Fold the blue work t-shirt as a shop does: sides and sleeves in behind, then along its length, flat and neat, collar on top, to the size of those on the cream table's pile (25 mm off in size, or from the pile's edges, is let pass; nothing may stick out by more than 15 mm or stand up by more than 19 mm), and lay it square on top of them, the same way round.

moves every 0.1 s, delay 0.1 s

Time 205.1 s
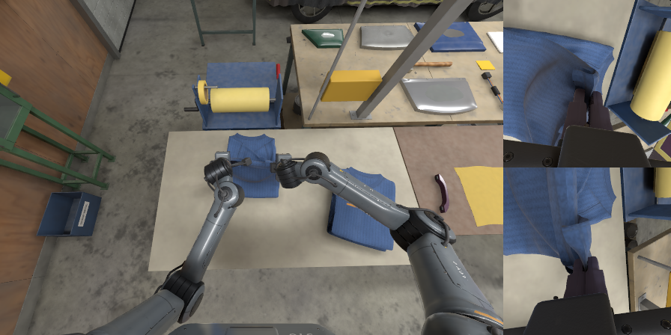C569 R530684327499585553498447585004e602622256 L476684329499585553498447585008e456648218 E500569

R500500491 L500500491 B508500500
R499500491 L499500491 B509500500
R499500490 L499500490 B510500500
R500500490 L500500490 B511500500
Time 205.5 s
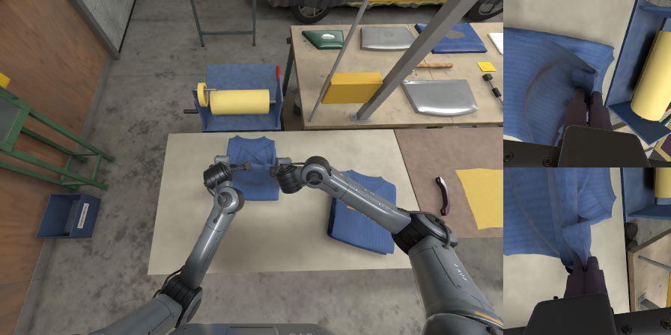C569 R529684323499585553498447585004e603623254 L476684325498585553498447585008e455648215 E500569

R500500489 L500500489 B512499501
R500500487e503500497 L500500488 B512499501
R500500487 L500500487 B513500500
R499500487 L499500486 B513500500
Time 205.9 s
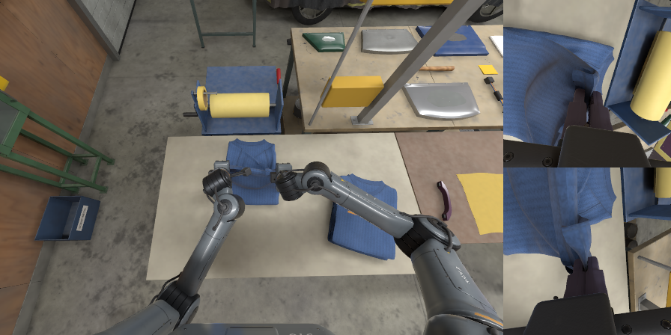C569 R529684317499585553498447585004e605624252 L476684320499585553498447585008e454649211 E500569

R498500487 L499500486 B514499500
R500500486 L500500486 B515499500
R500500485 L500500486e492501490 B515500500
R499500485 L499500485 B515500500
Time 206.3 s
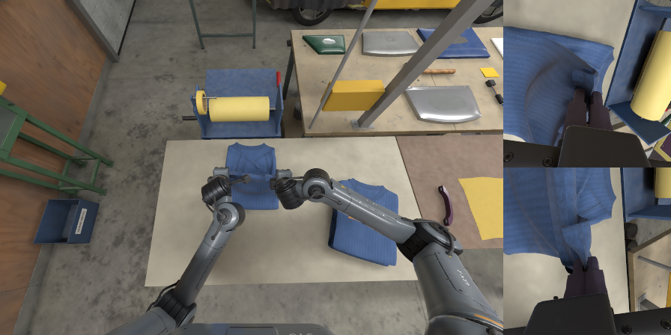C569 R529684311499585553498447585004e606625249 L476684313499585553498447585008e452650206 E500569

R499500484 L498500484 B516499500
R501500484 L501500484 B516499500
R500500484 L500500484 B516499500
R498500483 L499501483 B516500501
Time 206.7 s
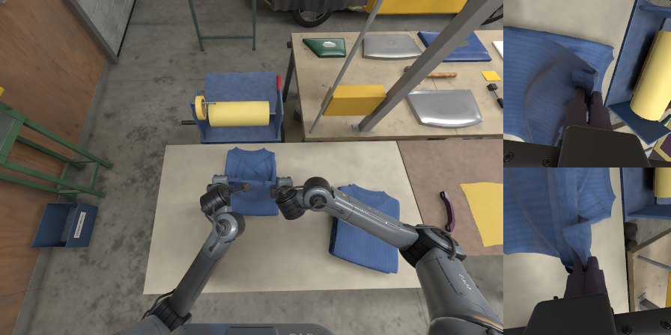C569 R529684304499585553498447585004e608626246 L476684306499585553498447585008e449650201 E500569

R499500483 L499501484 B517500501
R500500484 L499500484 B517499500
R500500484 L500499483e492499488 B517499500
R499500483 L500500482 B517499500
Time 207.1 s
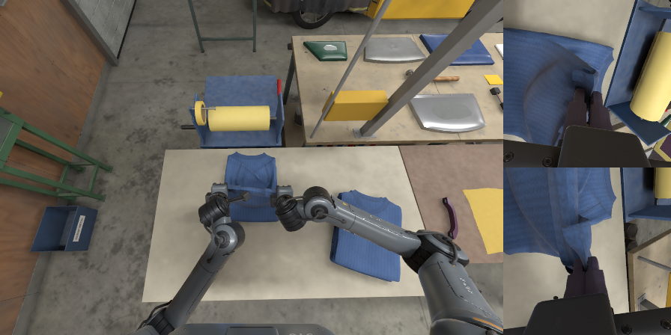C569 R529684297499585553498447585004e609627242 L475684299499585553497447585008e447650195 E500569

R498500483 L498500484 B517500500
R500500483 L500500484 B517500500
R500500484 L500500484 B517499500
R500500484 L499501483 B516499500
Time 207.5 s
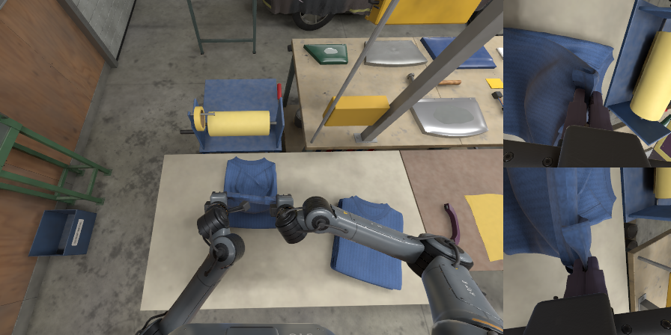C569 R528684289499585553498447585004e611627240 L475684291499585553498447585008e444649190 E500569

R500500484 L500500484 B516500501
R499500484 L499500484 B516500501
R499500485 L499500485 B516499500
R499500485 L500500485 B515499500
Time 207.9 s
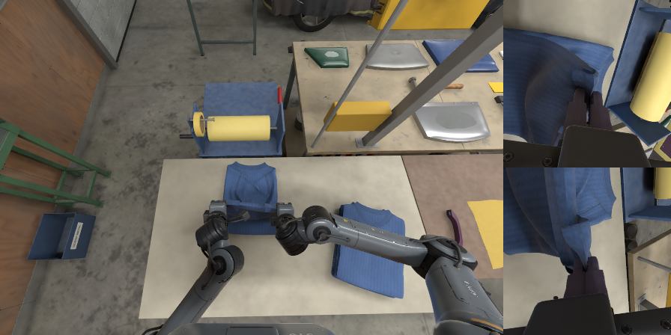C569 R528684282499585553498447585004e612626240 L475684284498585553498447585008e443647183 E500569

R500500486 L500500485 B514499500
R499500486e499503497 L499500486 B514500500
R500500486e499503496 L499500487e492497491 B514500500
R499500487 L499500487 B513500500
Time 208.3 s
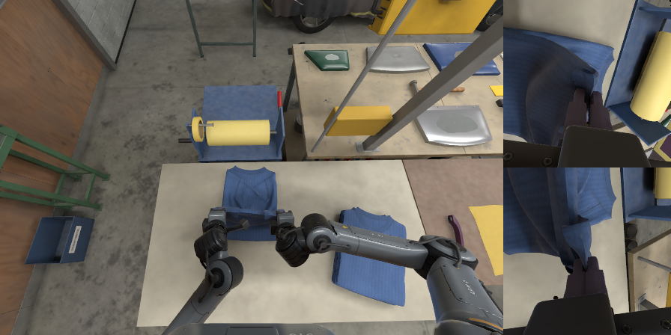C569 R528684275499585553498447585004e613626240 L475684277499585553498447585008e441646177 E500569

R499500488 L500500488 B512499500
R500500488 L500500488 B512499500
R500500489 L500500489 B511500500
R500500490 L500500490 B510500501
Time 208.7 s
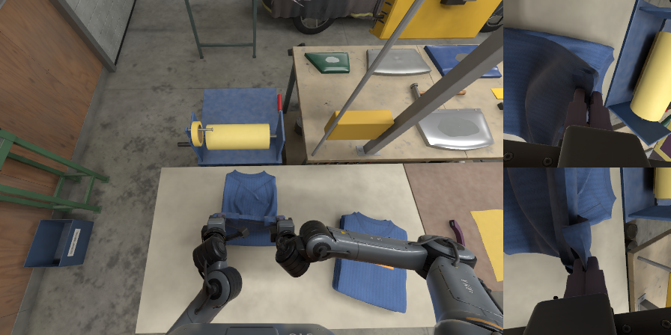C569 R528684270499585553498447585004e612626240 L475684272499585553498447585008e438644173 E500569

R499500490 L499500490 B510500501
R500500491 L500500491 B509499500
R499500493 L500500493 B508499500
R500500493 L500500493 B507500500
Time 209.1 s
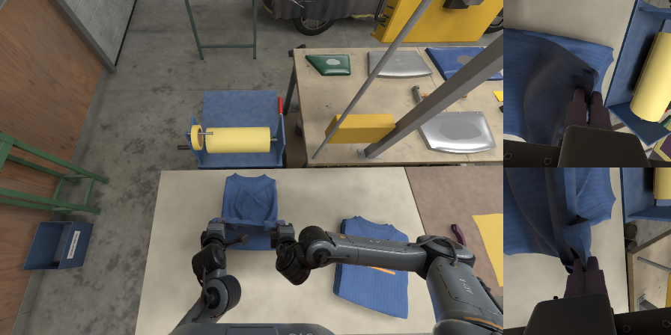C569 R527684266499585553498447585004e612626240 L474684268499585553498447585008e436643170 E500569

R500500493 L499500494 B506500500
R500500495 L499500495 B505500500
R500500496 L501500495 B505500500
R500500496 L500500496 B504500500
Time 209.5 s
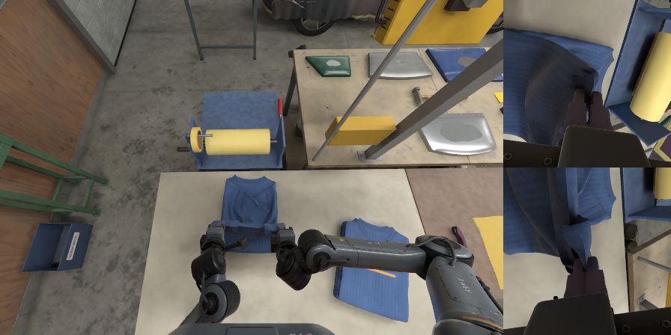C569 R528684263499585553498447585004e612626240 L474684265499585553498447585008e435641168 E500569

L499500498 B503500500
R500500498
hold
L500500499
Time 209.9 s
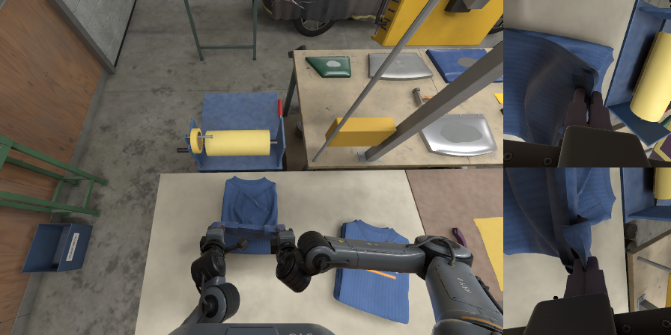C569 R527684262499585553498447585004e612626241 L474684264499585553498447585008e435641167 E500569

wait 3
R500500500 L500500500
hold
R500500501 L500500501
R500501504 L500501504499500500500e507500500
R500502507499500500500 L501502507e515500499
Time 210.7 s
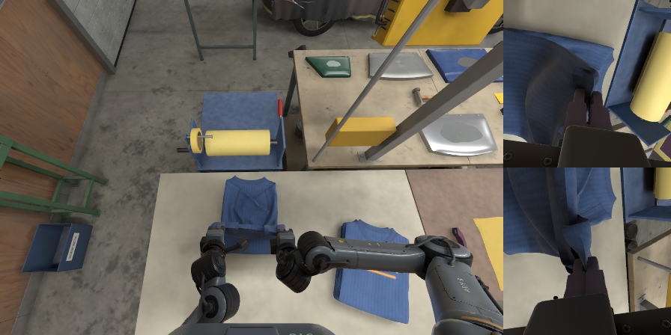C569 R527684262499585553498447585004e612626241 L474684264499585553498447585008e435641167 E500569

R501503511498500500500 L501504510498500500500e518501501
R502506512497500500500 L501506512498500500500e515504508
R501506517498500500500 L501506517498500500500
R501508519497500500500 L501508519497501500500
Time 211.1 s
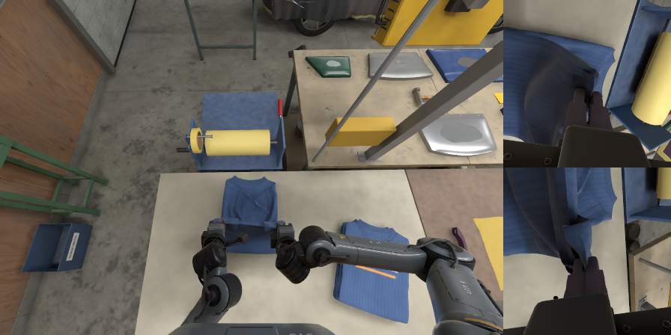C569 R528686267499586550498450586004e613627239 L475686269498586551498449586008e441642169 E500569

R500509522496500500500 L501509521496500499500
R501511522496500500500 L501511522495500499500
R501512523497500501500 L501512523495501500500
R501512523496500500500 L501513523496501500500
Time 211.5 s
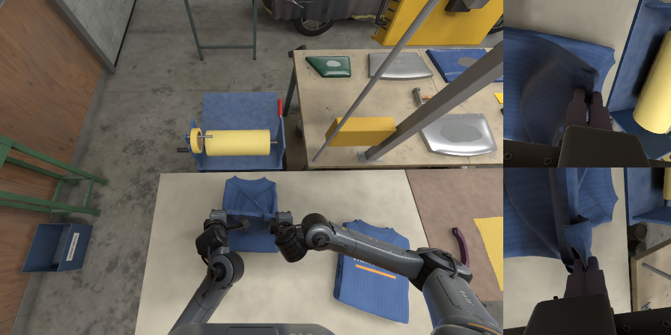C569 R528690276500589545498455589004e611630233 L475690278499589545498455589008e446645178 E500569

R501513522495500500500 L502514521496500500500
R500516517495500500500 L500516518495500500500
R502515520496500500500 L502516519495500500500e504504524
R502517519495500500500 L501517519495500500500e501504524
